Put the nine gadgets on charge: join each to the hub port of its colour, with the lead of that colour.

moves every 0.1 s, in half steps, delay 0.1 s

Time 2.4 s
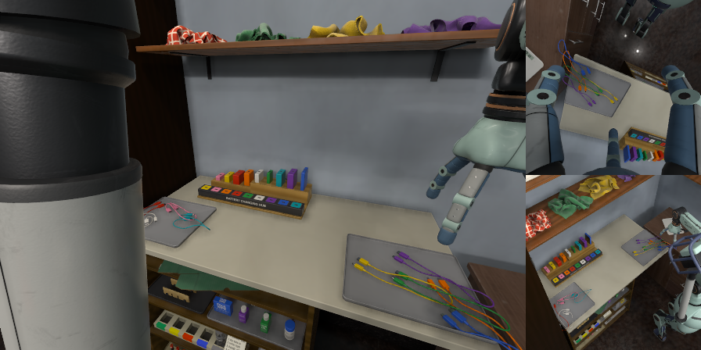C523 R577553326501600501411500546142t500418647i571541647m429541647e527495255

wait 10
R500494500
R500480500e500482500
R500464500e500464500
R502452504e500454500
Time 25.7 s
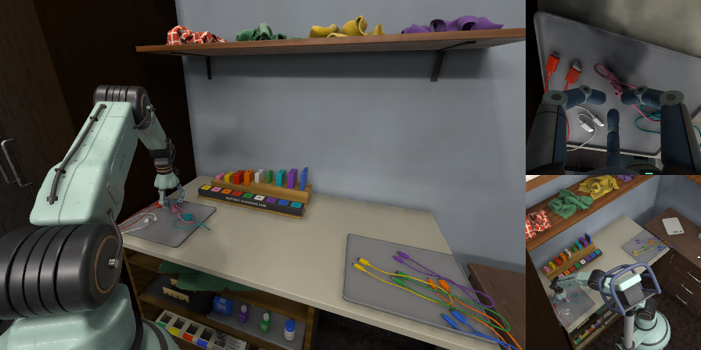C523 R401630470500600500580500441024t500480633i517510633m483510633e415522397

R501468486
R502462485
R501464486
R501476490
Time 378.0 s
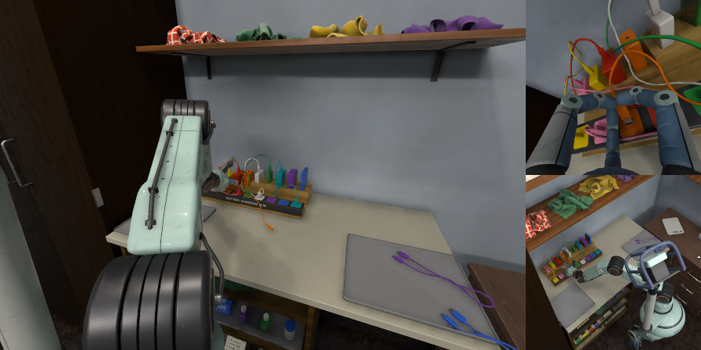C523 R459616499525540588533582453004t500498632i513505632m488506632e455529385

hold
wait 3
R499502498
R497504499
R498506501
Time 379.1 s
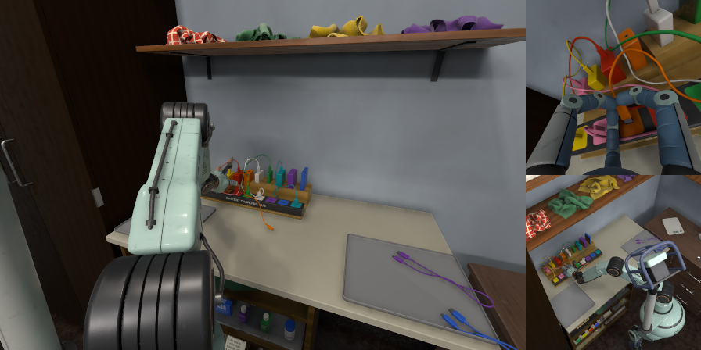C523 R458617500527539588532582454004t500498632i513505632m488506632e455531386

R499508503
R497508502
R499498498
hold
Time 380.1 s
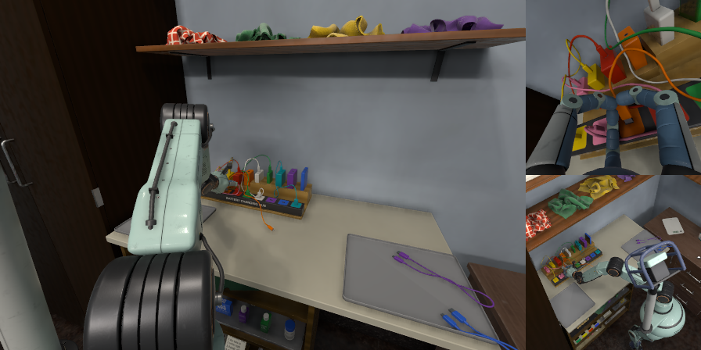C523 R458618500527539588532582453004t500498632i513505632m488506632e454531386

R498510492498500501500
R493510485497500502500
R492510484491498505500
R492508484486496508500
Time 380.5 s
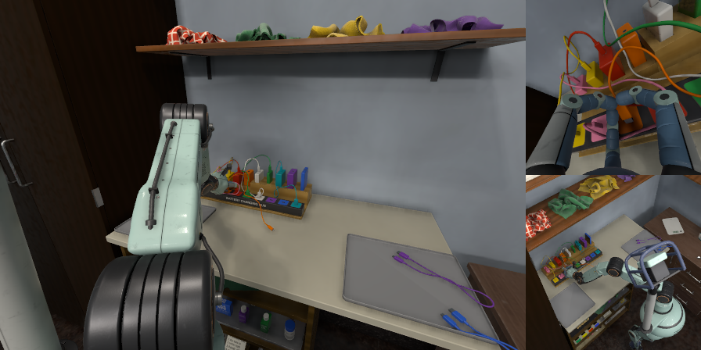C523 R458619499526541588532582452004t500498632i513505632m488505632e454531386

R494508487485496509500
R495508491485496509500
R497506495486494511500
R499506498487494510500
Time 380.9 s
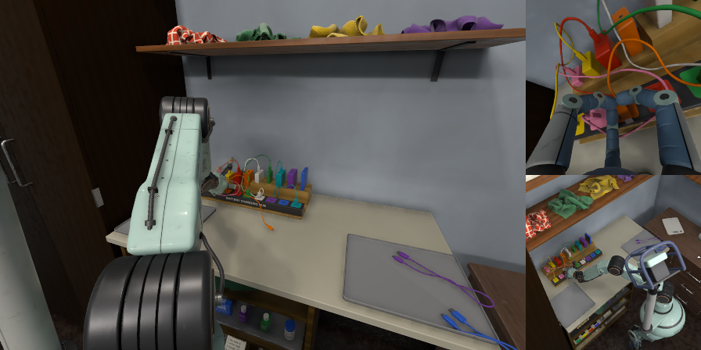C523 R456621496521551583529578445004t500498632i513505632m489505632e455527384

R502504499492496507500
hold
hold
hold
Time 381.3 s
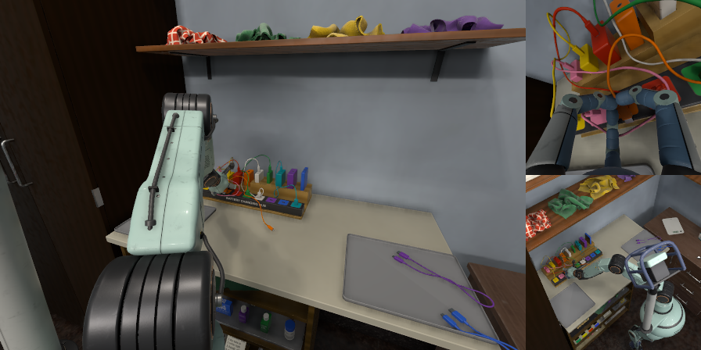C523 R456621496516557581527576441003t500498632i513505632m489505631e457526384

hold
R500498500
R497498502
R495500503
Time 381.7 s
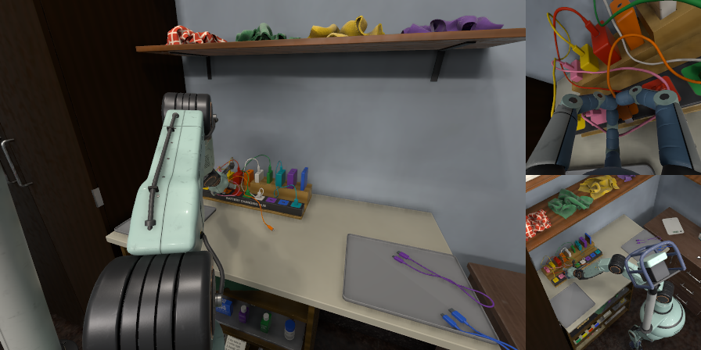C523 R456621496516557581527576441003t500498632i513505632m489505632e457525384

hold
hold
hold
R503500498
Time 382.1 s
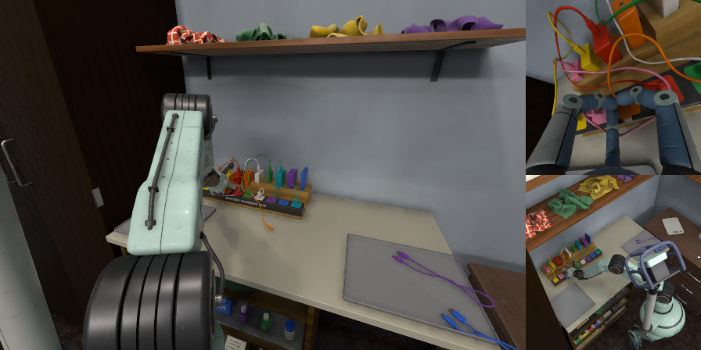C523 R455621496516557581527576441003t500498632i513505632m488505632e457526384

R505500497
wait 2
R500500500
hold
Rt500508494i487495492m511495493
R500506500t500512490i481492486m517492487
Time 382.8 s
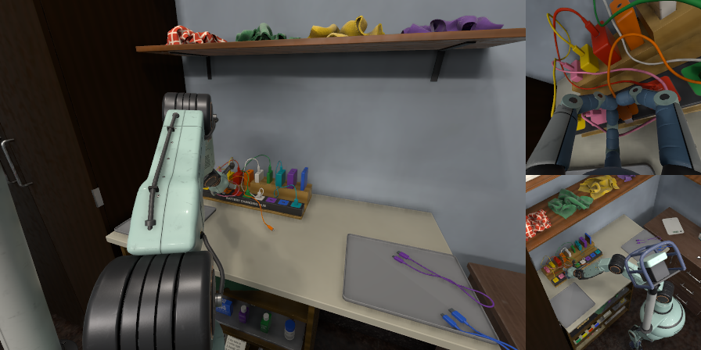C523 R456621496516557581527576441003t500498632i513505632m488505632e457525384

R500510500t500514488i479490483m519490484
R500512500t500514488i478489483
R500512500t500514488m518491485
R500514500i478489482
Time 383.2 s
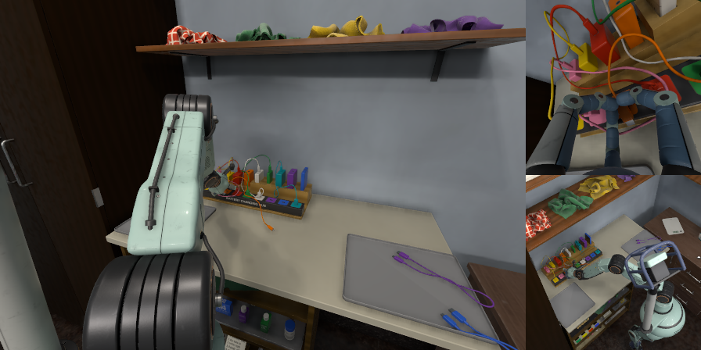C523 R456622496516557581527576441001t500499632i513506632m491504631e457526384

R500518500
R500522500
R502526499
R500530500
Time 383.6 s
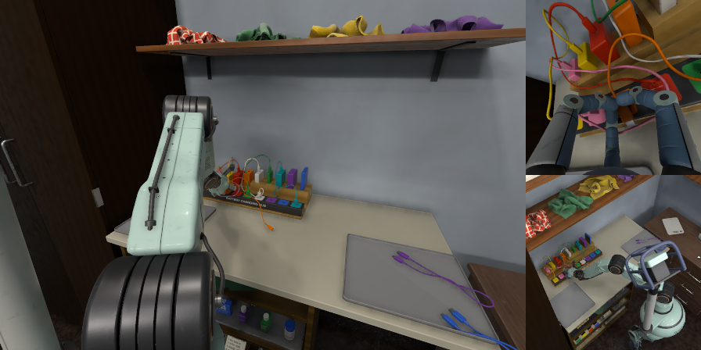C523 R456623496516557581527576441000t500499632i513505632m491502631e457527384

R501534502m517493484
R501536502t500515488
R502538503
R500542504
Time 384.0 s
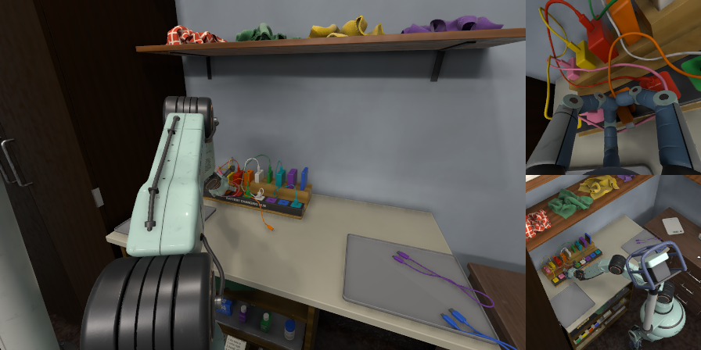C523 R456624495515557581526577441000t500499631i513505632m492498631e457528385

R500546504m517497484
R500506507500500500500
R498504508500500496500m517500485
Rt500514489i479489484m517499486
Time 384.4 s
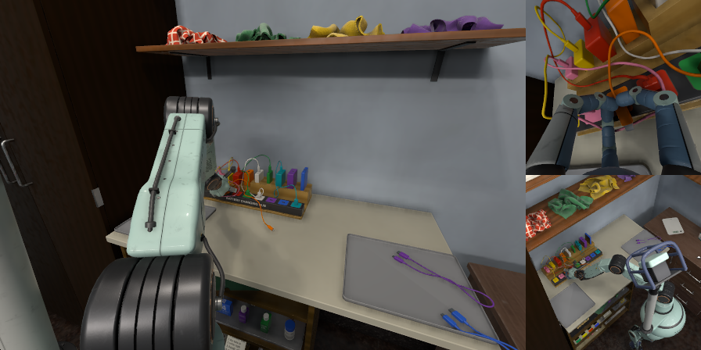C523 R456624495514558580524576440000t500500631i513506631m491496630e458527384

Rt500512491i480490487m516499488
Rt500510493i483491489m513501491
Rt500508495i486493492m511502494
Rt500508494i485492491m512502493
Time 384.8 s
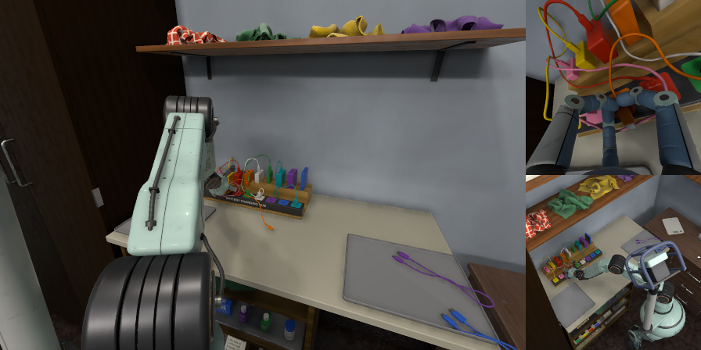C523 R456624495515557580526576441000t500500631i513506632m490497631e458527384

R498512501500500500500t500509493i484492490m513501492
Rt500510492i483491489m514501491
Rm514500490
Ri482491488m515500490
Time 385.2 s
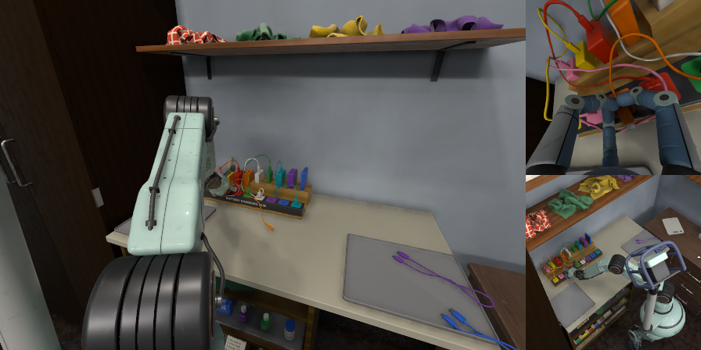C523 R456624495515558580525576441000t500500632i513506632m490497631e458527384

Rt500511491i481490487m515499489
Rt500512490m516499488
Ri480490486
Ri480489485m517498487
Rt500513489i479489484m518498486
hold
R498510501500500496500t500514488i478488483m519497485
R498506501i478488482m519497484
R498498501501500497500t500514487i477488482m520497484
R498490501t500513489i479488484m518498486
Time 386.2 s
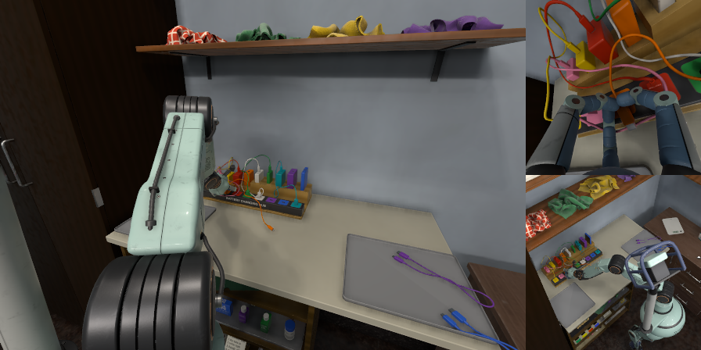C523 R456623495516558580526576440001t500501632i513507632m490498631e457527384

R498478501t500510491i482490487m515499489
R501470502t500508494i485492491m512500493
R501466502t500507494i486493492m511501493
R500466500i485492491
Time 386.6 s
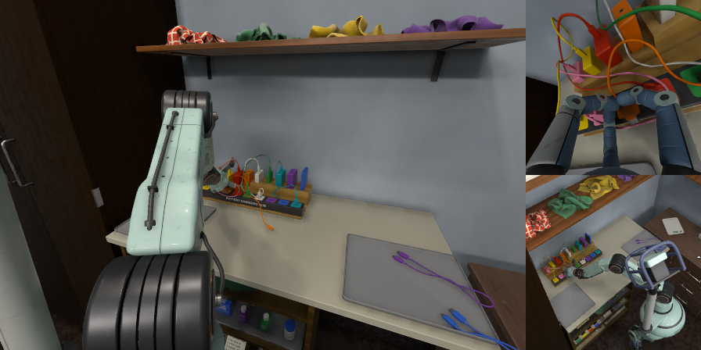C523 R456618496516557581527576441002t500501632i513506633m490499632e457524383

R500470500
R500478500t500505495i488495493m509502495
R500488500t500502497i491497496m506503497
hold
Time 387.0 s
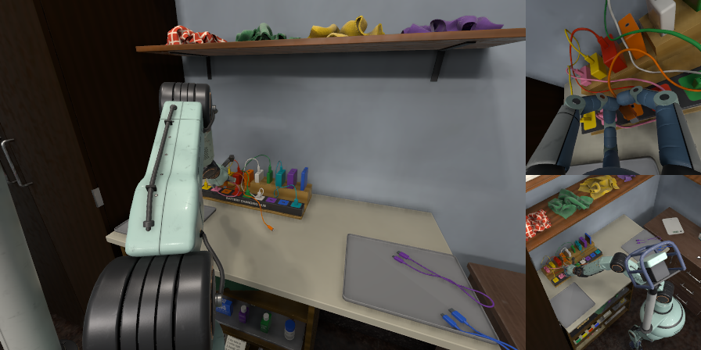C523 R456612496516557581527576441002t500501633i514506633m489500632e458520381

Rt500503497
R500500500
Rt500504496i490496495m508502496
Rt500505496i489496495
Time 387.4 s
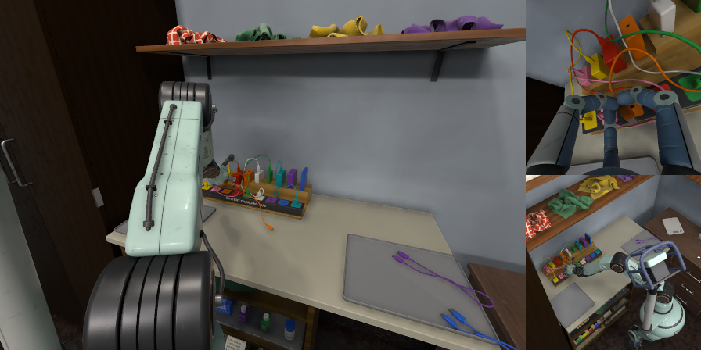C523 R456612496516557581527576441002t500500633i514506633m489500632e458520381

Rt500505495i488495494m509501495
Rt500506495m510500495
Rt500506494i487494492m510500494
Rt500507494i486494492m511499494
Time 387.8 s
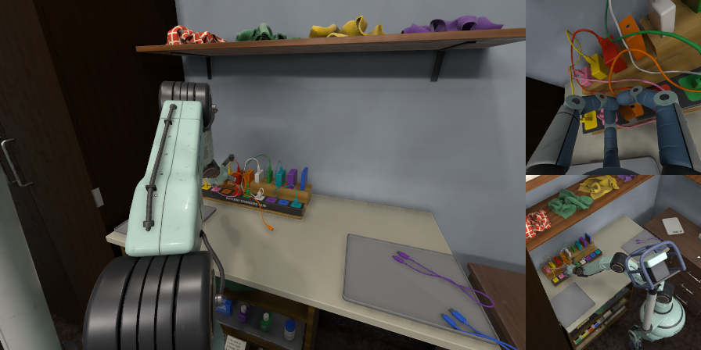C523 R456612496516557581527576441002t500501633i514506633m489501632e458520381

hold
hold
R500494500t500505495i488495494m509501495
R500486500502500499500t500504496i489495495m508501496
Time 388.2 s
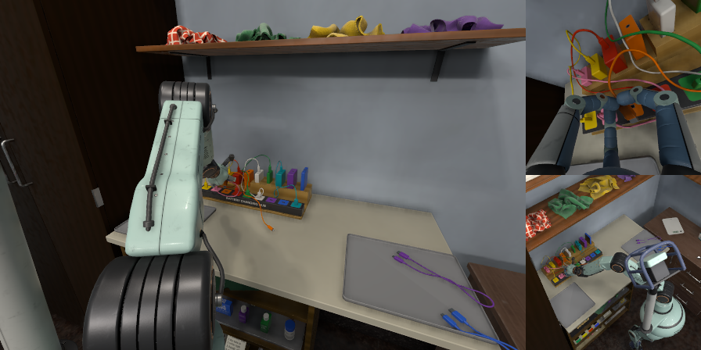C523 R456612496516557580527576441002t500501633i514506633m489500632e458520381

R499474498503500501500i490496495
R498468497503500501500m507502496
R495464484t500503497i491497496m506502497
R488466468500498500500
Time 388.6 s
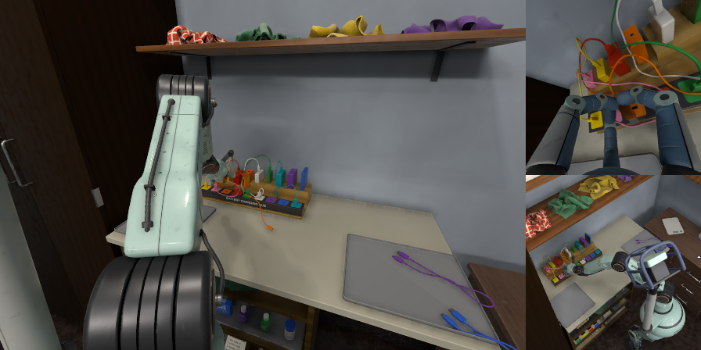C523 R456606495516556582527577442002t500501633i514506633m489501632e458517379

R477474446495494499500
R471486429490492499500
R471496424488492500500
R474502429488494500500
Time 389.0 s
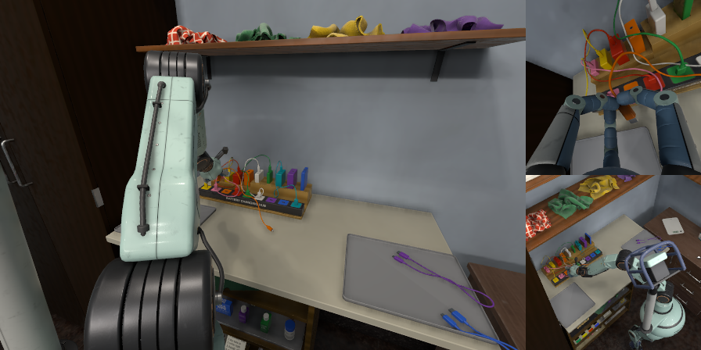C523 R450601482513559580530574440002t500501633i514506633m489501632e457507372

R479502445490494499500
R485502464
R492502484497498499500
hold
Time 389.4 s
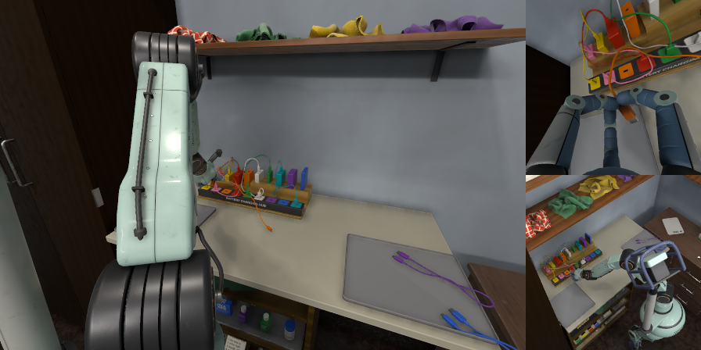C523 R446602472510563577532571438002t500501633i514506633m489501632e456500366

R500502500
hold
R500500500498502501500
R502502499500508507500
R501504497502516515500
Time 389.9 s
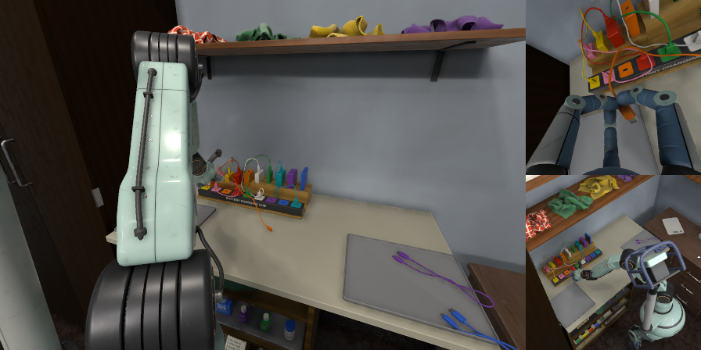C523 R446602472510564576532571437002t500501633i514506633m489501632e456500365

R501506495504528526500
R501506495503540536500
R500508493504546542500
R502510492506550545500
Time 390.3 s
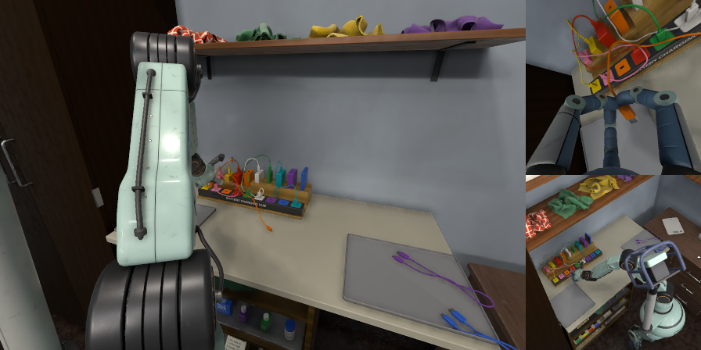C523 R447603471514564575505575435002t500501633i514506633m489501632e455501366

R505510492506550545500
R503508493507550543500
R503508493507552543500
R502510492508552544500
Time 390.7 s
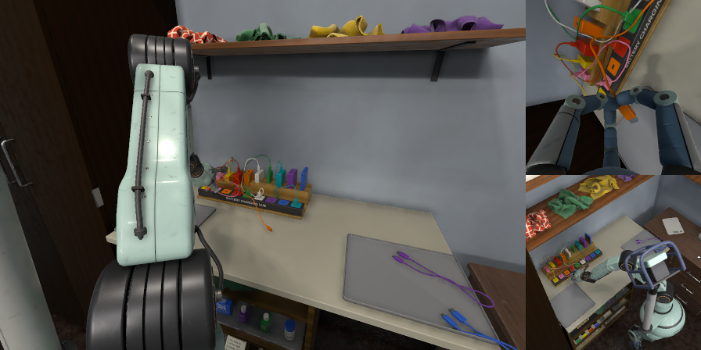C523 R447605469519566572456572446002t500501633i514506633m489501632e454501366

R502510492509552541500
R503510493509552541500
R503510493510552540500
R503508493510552540500
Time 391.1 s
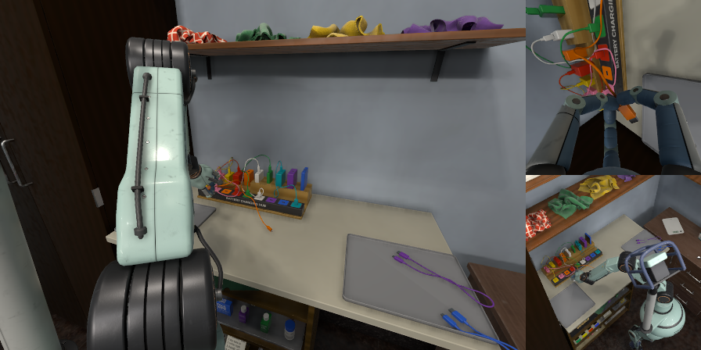C523 R448607467525569568419553476002t500501633i514506633m489501632e452503367

R503508493510552540500
R502508492512554539500
R502510492511554538500
R503510493511554538500
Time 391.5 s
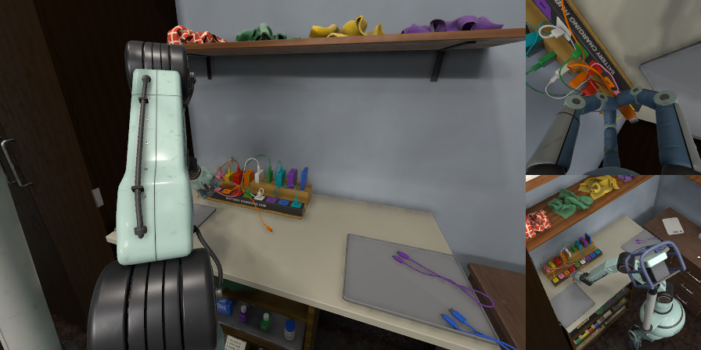C523 R449609466529572563405525516002t500501633i514506633m489501632e451504368

R503508493513554537500
R501508495513554537500
R503508493513556537500
R503508493514556534500
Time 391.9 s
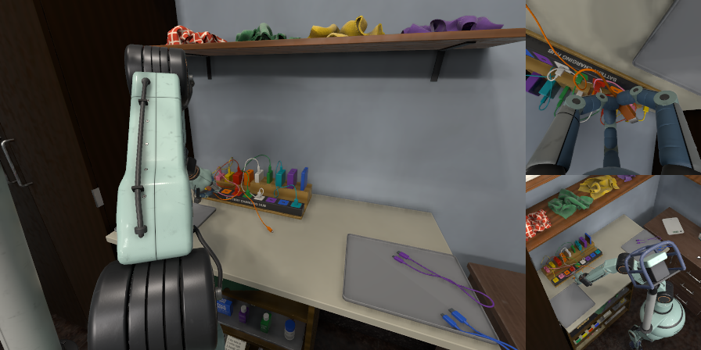C523 R449611464533575557416495554002t500501633i514506633m489501632e450505369

R502508492514556534500
R502510492514556534500
R503510493512556532500
R504510495512558532500
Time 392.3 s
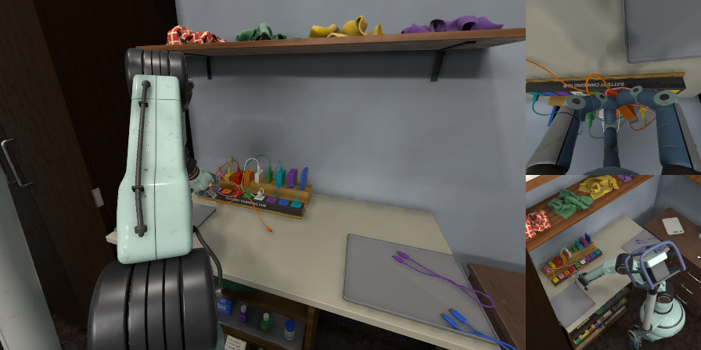C523 R450613462536579550451470582002t500501633i514506633m489501632e450506370

R504508495514558531500
R503506493514558531500
R503508493513558529500
R503508493513560529500
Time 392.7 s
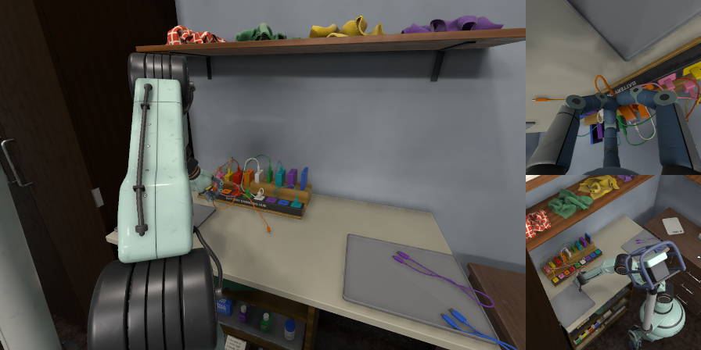C523 R451615461536583543499455589002t500501633i514506633m489501632e450508371

R503510493512560528500
R503508493512560528500
R503508493511560526500
R506508494511560526500
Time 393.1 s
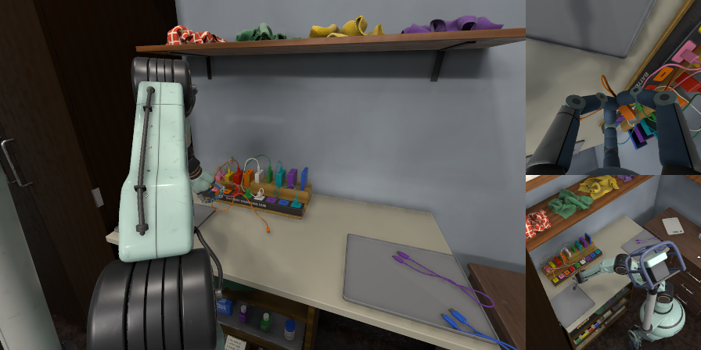C523 R451617459535587534548452573002t500501633i514506633m489501632e450510373

R506508494511562526500
R503508493510562524500
R503508493509562523500
R503510493507562524500
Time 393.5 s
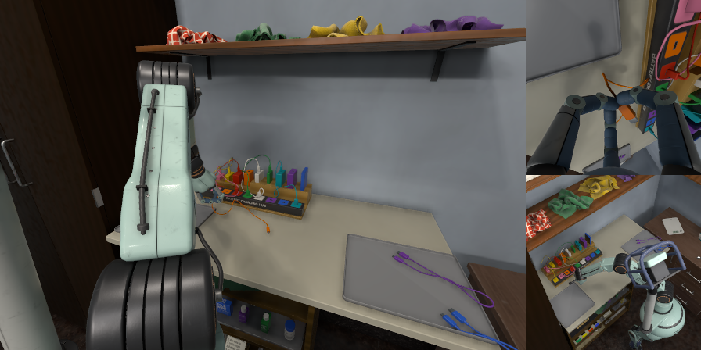C523 R452619457532591526584460538002t500501633i514506633m489501632e452511374

R504508495507562524500
R504508495506562522500
R505508492505564520500
R505508492504566519500
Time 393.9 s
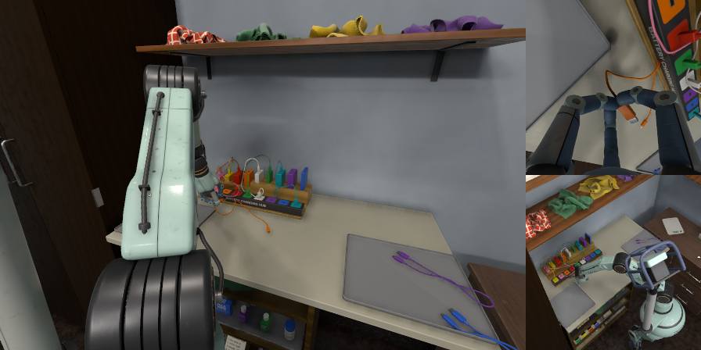C523 R453621456525595517597476492002t500501633i514506633m489501632e454513376

R503508493502564520500
R503508493501562518500
R506510494501566518500
R506510494500566516500
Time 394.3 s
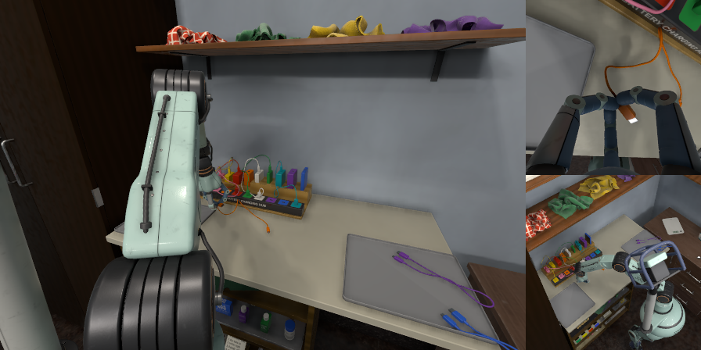C523 R453623454517598509584490446002t500501633i514506633m489501632e457515377

R504508495499564517500
R503508493496564516500
R504510495497558514500
R507512500496550512500
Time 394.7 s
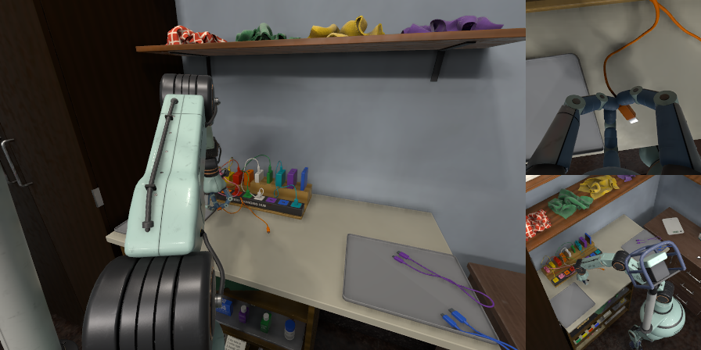C523 R454625452507600501548498412002t500501633i514506633m489501632e460517379

R510516508497534511500
R512520516498518508500
R511524522500510504500
R509526523503504501500
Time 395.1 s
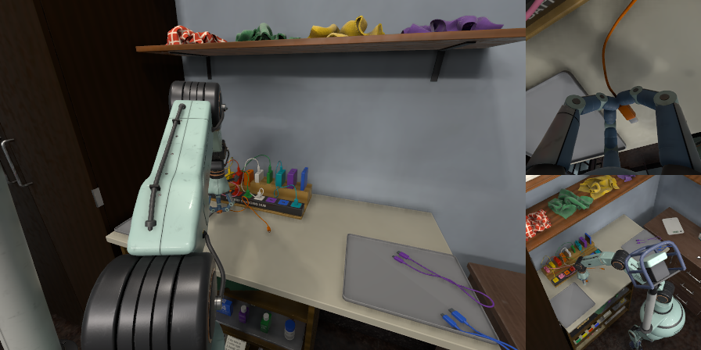C523 R456629454499600498523499403002t500501633i514506633m489501632e463521382

R507524524
R506522522503500501500
R506518517503502501500
R505510511500502500500
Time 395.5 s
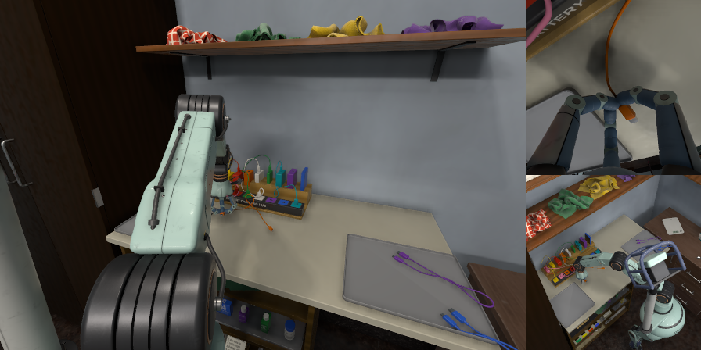C523 R457634459498600500521500402002t500501633i514506633m489501632e464527385

R503504505
hold
hold
hold
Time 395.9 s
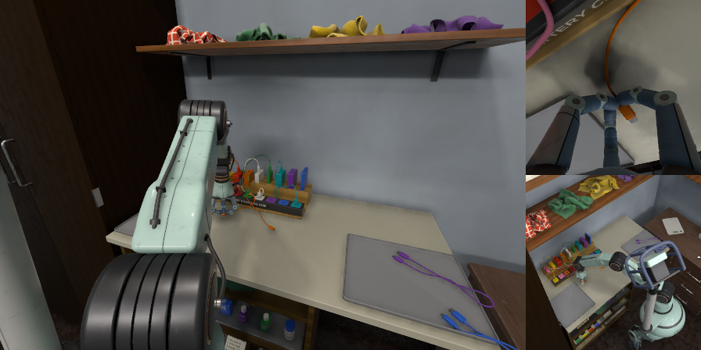C523 R458635460498600500520500402002t500501633i514506633m489501632e465529386

hold
hold
R500502500
R500506500
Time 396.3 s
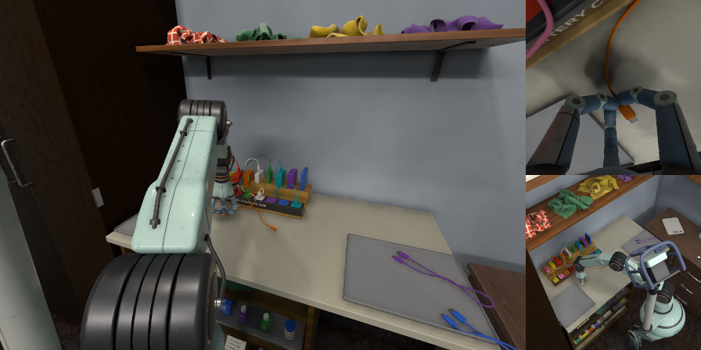C523 R458635460498600500520500402002t500501633i514506633m489501632e465529386

R500508500
R500510500
R500510500
R500510500
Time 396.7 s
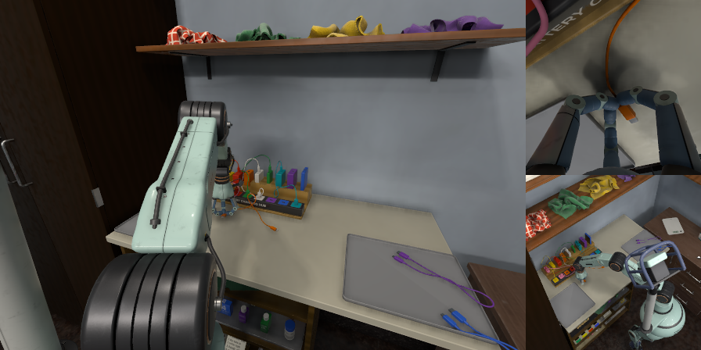C523 R458637460498600500520500402002t500501633i514506633m489501632e465530386

R500506500
hold
hold
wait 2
Rt500501497i492497496m504501497
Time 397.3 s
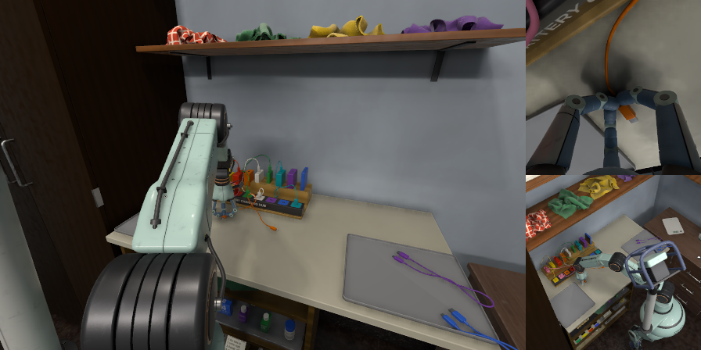C523 R458638460498600500520500402002t500501633i514506633m489501632e465531387

Rt500492499i497500498m500503499
Rt500484501i502503499m495506500
Rt500483500i504505500m495509501
Rt500486500m495507501
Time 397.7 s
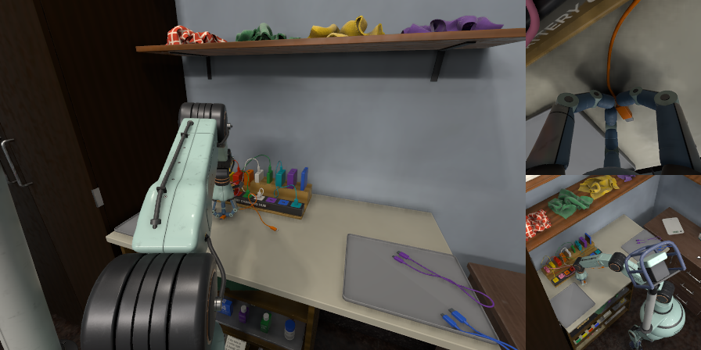C523 R458638460498600500520500402011t500490633i513507632m486505632e464531387

Rt500493499
Rm499501500
hold
R500498500
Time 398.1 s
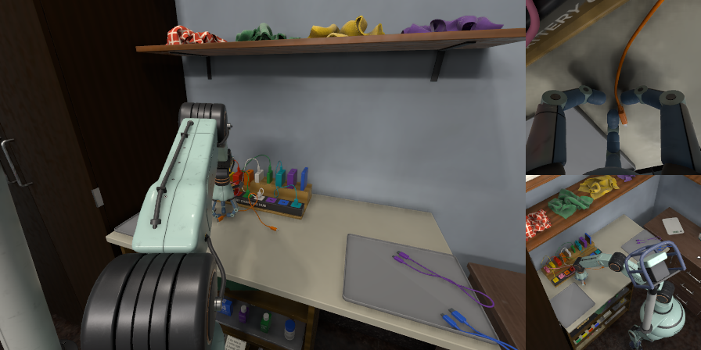C523 R458638460498600500520500402024t500480632i517510633m483510633e465531387

R500494500
R500486500
R500474500
R500474500
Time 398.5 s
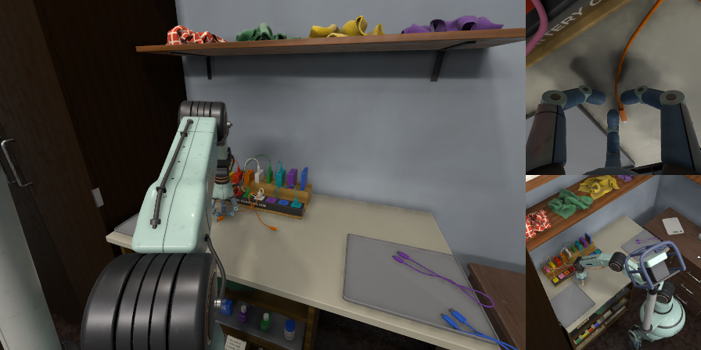C523 R458636460498600500520500402024t500480632i518510633m483510632e465530386

hold
hold
hold
hold
R496494498501492497500
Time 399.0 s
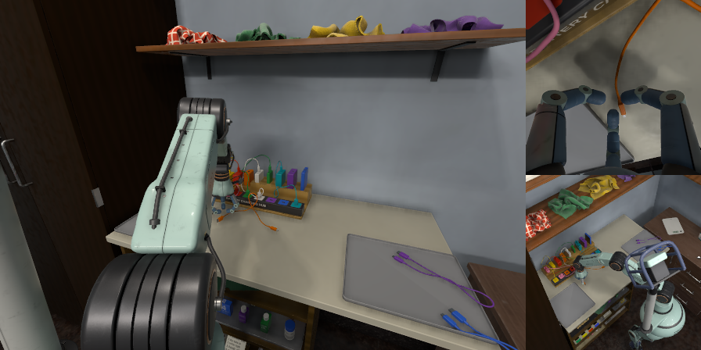C523 R458633460498600500520500402024t500480632i518510633m483510632e465528385

R494490494501478495500
R496482493501456497500
R497478490500438500500
R498472489500428500500
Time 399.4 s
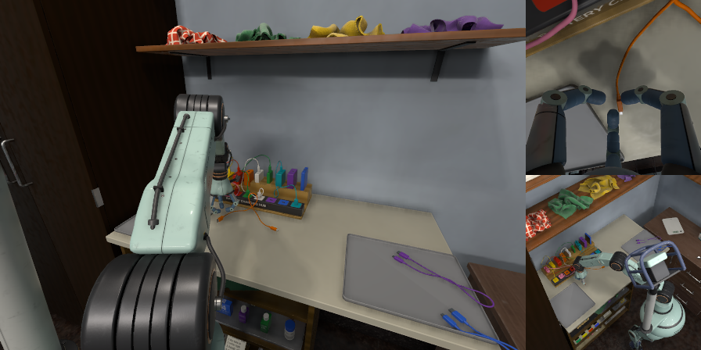C523 R457631459501600500537500407024t500480632i518510633m483510632e464526384

R497472488502424499500
R498472489502428499500
R498476489500432500500
R498480492500448500500
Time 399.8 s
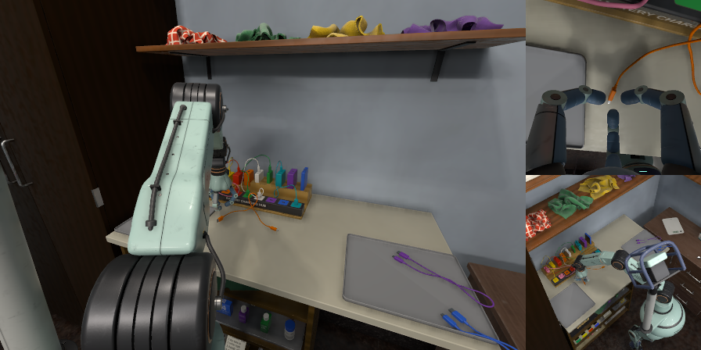C523 R457625457501600502580500440024t500480632i518510633m483510632e463520381

R500488496500466500500
R499494498500482500500
hold
R500500500
